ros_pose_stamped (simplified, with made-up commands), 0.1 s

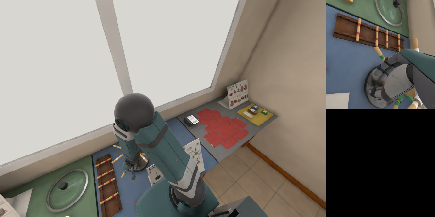R 329 169 195, -11 -36 -93, 57 74 -36, 26, tips 15 26 124, 24 67 125, 6 67 125. Base. Camera 14 133 966, 65 -35 -67, -48 -88 0
pose: {position: {x: 0.3289, y: 0.1685, z: 0.1952}, orientation: {x: 0.306, y: 0.933, z: -0.192, w: 0.002}}
gripper: {position: 0.0260}
thumb: {thumb_x: 0.0154, thumb_y: 0.0259, thumb_z: 0.1243}
index: {index_x: 0.0241, index_y: 0.0672, index_z: 0.1252}
middle: {middle_x: 0.0060, middle_y: 0.0667, middle_z: 0.1254}
base: {forward: 0.0000, left: 0.0000, turn_left: 0.000}

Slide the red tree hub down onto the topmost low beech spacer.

pose: {position: {x: 0.2800, y: 0.1749, z: 0.1478}, orientation: {x: 0.278, y: 0.931, z: -0.232, w: -0.036}}
gripper: {position: 0.0230}
thumb: {thumb_x: 0.0149, thumb_y: 0.0273, thumb_z: 0.1243}
index: {index_x: 0.0231, index_y: 0.0664, index_z: 0.1252}
middle: {middle_x: 0.0060, middle_y: 0.0660, middle_z: 0.1254}
base: {forward: -0.0001, left: 0.0000, turn_left: -0.001}
